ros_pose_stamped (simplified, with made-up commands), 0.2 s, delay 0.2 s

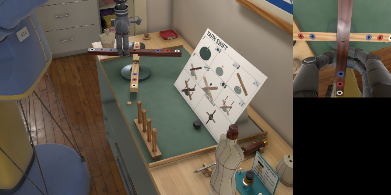R 535 132 148, 2 0 -100, 3 -100 0, 26, tips 0 -25 176, 15 23 178, -15 23 177. Camera 760 -1192 862, -8 80 -60, 100 8 -2
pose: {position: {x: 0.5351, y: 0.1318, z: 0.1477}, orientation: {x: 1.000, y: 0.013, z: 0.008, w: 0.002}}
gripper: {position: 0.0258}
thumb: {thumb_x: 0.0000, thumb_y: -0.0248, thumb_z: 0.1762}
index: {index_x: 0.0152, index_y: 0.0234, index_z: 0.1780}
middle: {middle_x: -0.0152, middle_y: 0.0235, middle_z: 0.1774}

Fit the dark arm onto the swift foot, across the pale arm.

pose: {position: {x: 0.5378, y: 0.1376, z: 0.1275}, orientation: {x: 0.999, y: 0.037, z: 0.014, w: -0.001}}
gripper: {position: 0.0112}
thumb: {thumb_x: 0.0000, thumb_y: -0.0002, thumb_z: 0.1659}
index: {index_x: 0.0152, index_y: 0.0036, index_z: 0.1701}
middle: {middle_x: -0.0152, middle_y: 0.0049, middle_z: 0.1707}
